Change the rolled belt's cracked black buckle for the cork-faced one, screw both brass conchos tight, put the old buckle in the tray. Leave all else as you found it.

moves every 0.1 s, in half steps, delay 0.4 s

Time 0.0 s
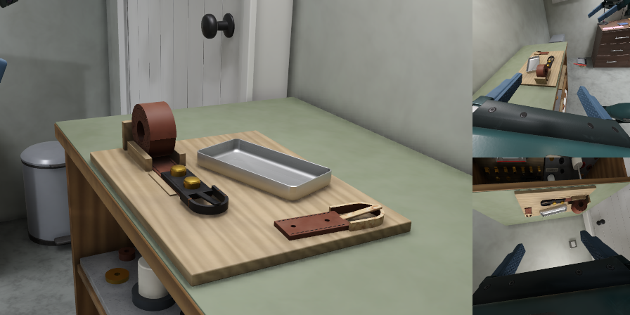C521 R445530373564546562430501571110e381570316 L419531488566533433426538445110e350578544

hold
B503500506
B512500521
B522501539
B530501552
B533502557
B530501552
B522501539
B511500520
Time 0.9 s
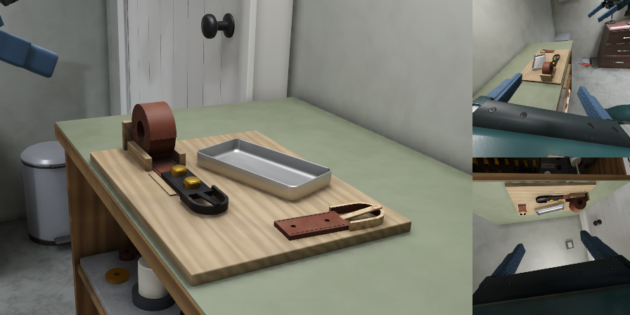C521 R455530383559546567425501566110e392570320 L420531496572533438430538440110e348578546

hold
hold
hold
hold
hold
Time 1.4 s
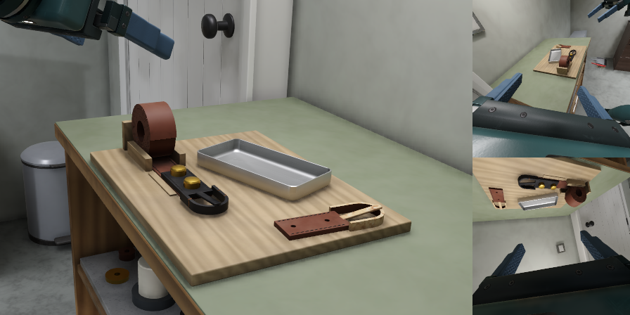C521 R471530403549546574416501555110e422570334 L422531510579533448439538430110e342578550

R517520511492506510460
R532542525483510518460
R540554531478512524460
R540554531477514526460
R538554530476516528460
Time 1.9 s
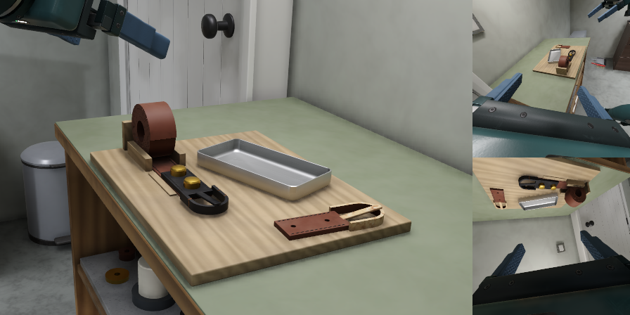C521 R471530403549546574417501555108e421570333 L421531509579533448439538431110e342578549

R532550529477516526460
R525542521480514523460
R520534513484512521468
R517530511486510517500e503318511
R516532516482512520500e518330542
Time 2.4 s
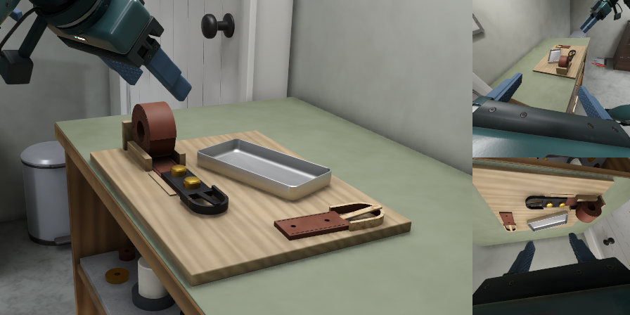C521 R481544411543571556424495565063e428549325 L422531509579533448439538431110e342578549

R517538523480514523500e539358574
R519538524477514526500
R514538524476514528500
R510536524476514528500
R508532523477516526500
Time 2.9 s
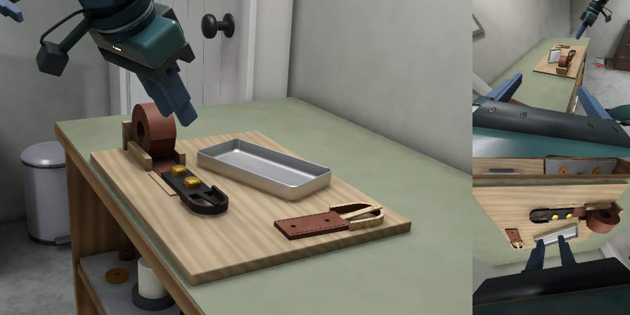C521 R486553415534586538433493574027e432504326 L421531509579533448439538431110e342578549

R506530522477516526500
R504530523477514526500e551502576
R500534516481512522500e546520557
R496540507487508516500
R495530502492504510500
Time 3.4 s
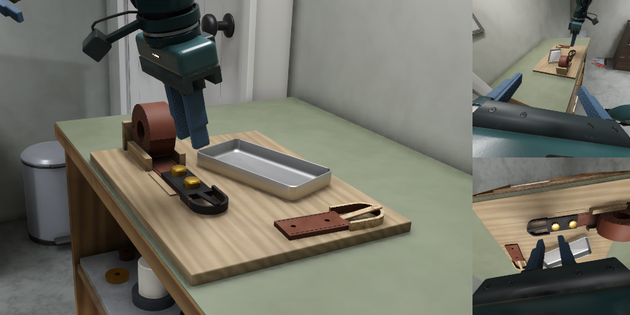C521 R489563422515598513446497584027e445483351 L422531509579533448439538431110e342578550

R497512501498502504500
hold
R501500498
hold
hold
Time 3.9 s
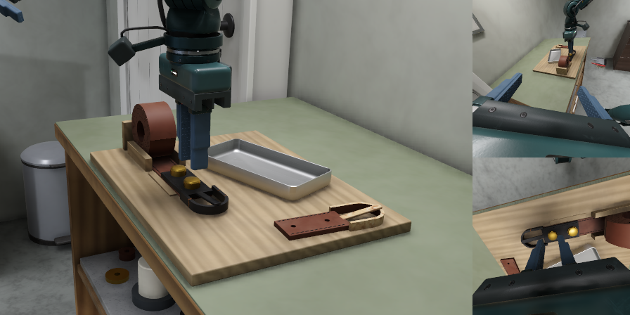C521 R488571425500600500453500588027e454485365 L422531509579533448439538431110e342578549

hold
R500502500500542500500e504510493
R500506500500578500500
R499518502500562500500
R499526506
R498530504500504500500
R501524503
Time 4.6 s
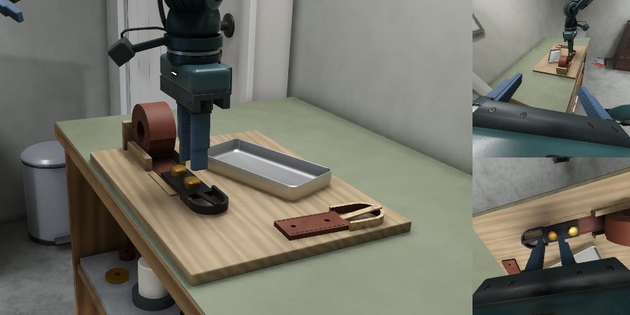C521 R488571425500600500462500593027e455485365 L421531509579533448439538431110e342578549

R500514500
hold
hold
R500500500500500500483
hold
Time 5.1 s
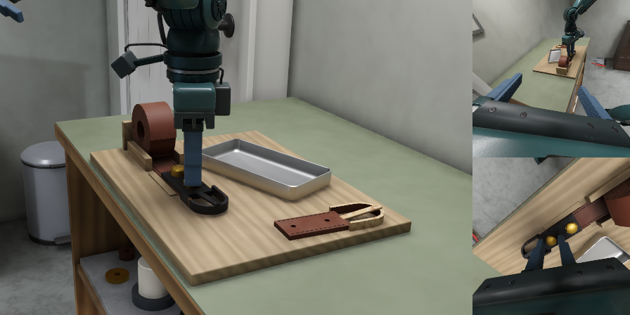C521 R488577425500600500490500599027e456486367 L422531509579533448439538431110e342578549

hold
hold
hold
hold
R500498500500456500500e504514489
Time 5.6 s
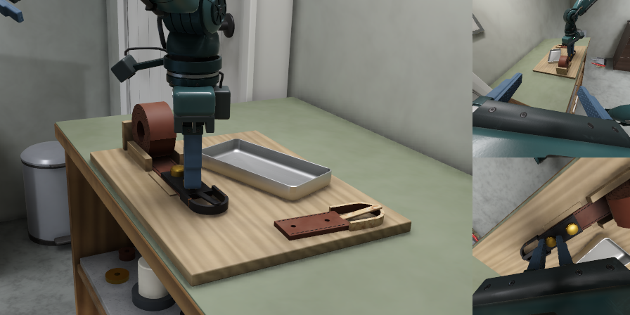C521 R488578425500600500489500599020e456486367 L422531509579533448439538431110e342578549

R500498500500412500500
R500500500500394500500
R500500500500394500500
R500500500499392502500e507522488
R500500500497390501500
R500500500498392499500
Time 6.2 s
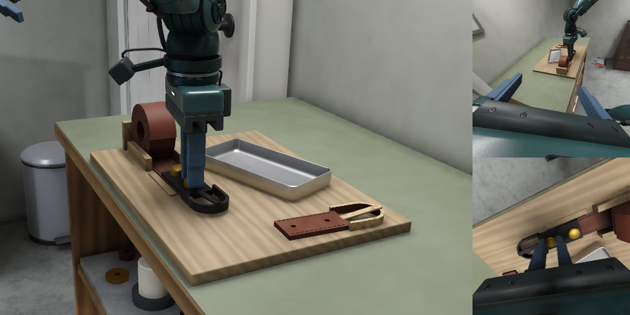C521 R488578425500600500460500592019e457489366 L422531509579533448439538431110e342578549

R500500500500392500500
R500500500500392500500e504520489
R502500501500394500500
R500500500499392502500
R500500500497390501500
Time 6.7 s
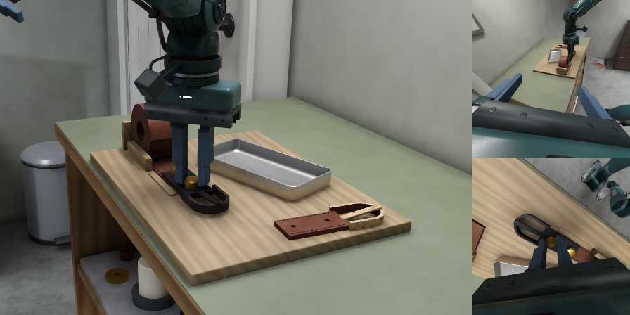C521 R488578425500600500402500519019e458493363 L422531509579533448439538431110e342578549

R500500500500390500500e499498502
R500498500500394500500
R500498500500394500500
R500500500498392499500e501498503
R500500500497390501500
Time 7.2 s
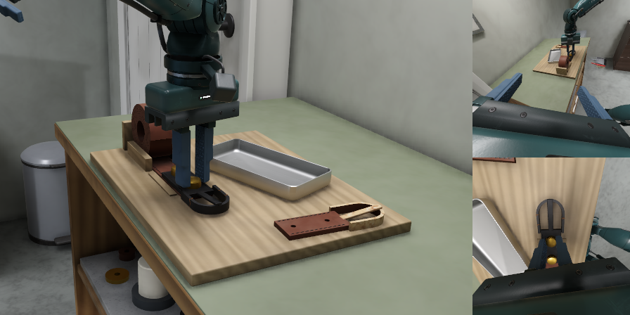C521 R488578425500600500430500428019e459497361 L422531509579533448439538431110e342578549

R500500500497390501500
R500500500499394502500
R500500500500398500510
R499500502500436500506
R500500500498476499500
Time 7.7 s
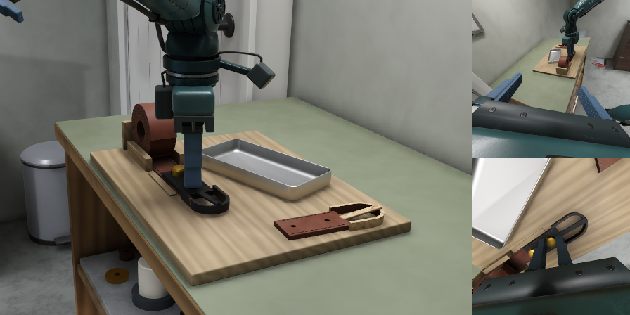C521 R488577425500600500520500402019e459496361 L422531509579533448439538431110e342578549

hold
R500500500500508500500
R500500500500546500500
R500500500500588500500e498494504
R500500500502608501500
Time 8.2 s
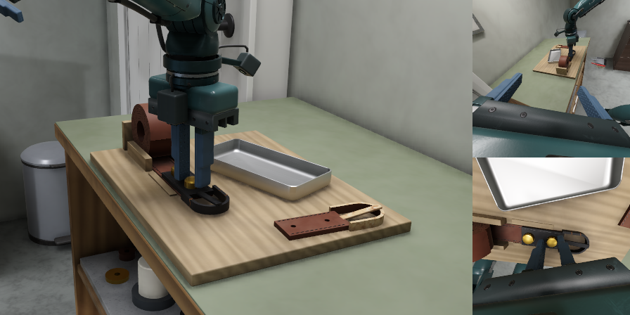C521 R488577425500600500577500436025e459498360 L422531509579533448439538431110e342578549

R500500500503614499500
R500498500501614498500
R500500500500614500500e498486508
R500500500502614501500
R500502500502614501500
